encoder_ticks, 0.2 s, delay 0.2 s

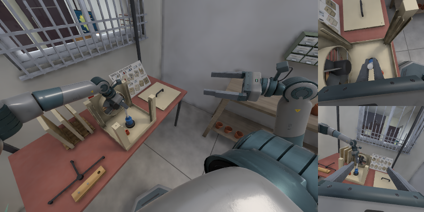R joints -18 41 73 140 -73 77 -18, 374 -436 506, 83 50 -23, 53 -84 9, 128. L joints 87 13 -101 78 -91 55 1, 704 -73 223, 16 -34 -93, -90 -43 0, 15. Torso joints 768. Base. Camera 123 -39 777, 61 -33 -72, -47 -88 0
1849,2515,2874,3636,1223,2929,1838,128,3035,2191,897,2933,1010,2679,2065,15,768,0,0,2048

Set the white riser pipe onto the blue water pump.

1849,2516,2873,3636,1222,2929,1838,128,3025,2186,893,2923,1004,2674,2062,0,768,0,0,2048
